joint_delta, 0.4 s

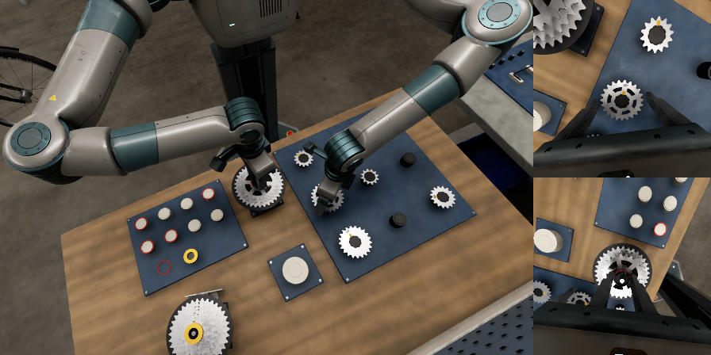R joints 83 37 -95 124 -100 85 163, 478 -134 130, 0 1 -100, -97 -26 0, 39. L joints 88 19 -114 99 -97 66 -58, 564 51 39, 0 0 -100, -65 76 0, 112. Torso joints 811. Base. Camera 797 -178 799, -42 9 -90, 33 94 -6

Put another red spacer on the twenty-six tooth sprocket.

R486499491495480492499462 B500500500
